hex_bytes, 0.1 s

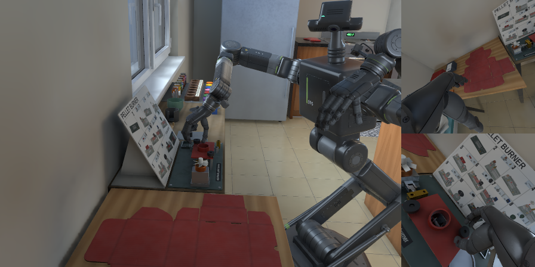R -7 551 1358, 0 100 0, -95 0 -30, 38, tips 30 21 124, 24 74 125, 6 74 125, -10 40 66, -21 39 60. L 364 296 867, 0 100 0, 96 0 28, 96, tips 15 12 123, 21 -106 124, 4 -106 125, -13 -107 122, -28 -104 102. Base. Camera 630, 1 36 93, 100 -2 0

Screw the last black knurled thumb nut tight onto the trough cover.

80C8027FF80080080091978B8118058008008008008008008008008008008008007F17FE80780080A800000800800800800800800800800800800800800800800800800800800
